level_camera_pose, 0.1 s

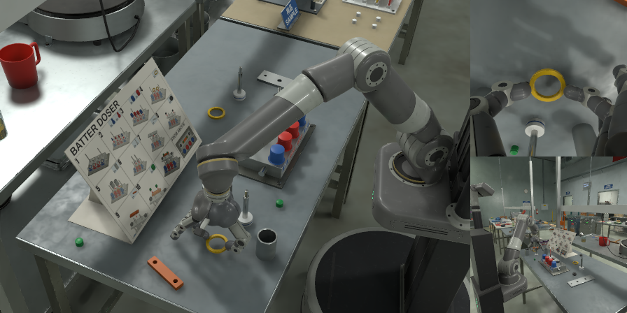R -11 1170 919, 0 100 0, -89 0 46, 46, tips 0 -37 160, 30 103 173, 0 32 161, -30 98 175. Base. Camera 2017, 2 69 72, 100 -3 0
R497793480500600500411500546046t500500500i500500500m500500500r500500500 B500500500

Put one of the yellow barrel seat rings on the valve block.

R497791480500600500411500546031t500512495i500495503m500482493r500497501
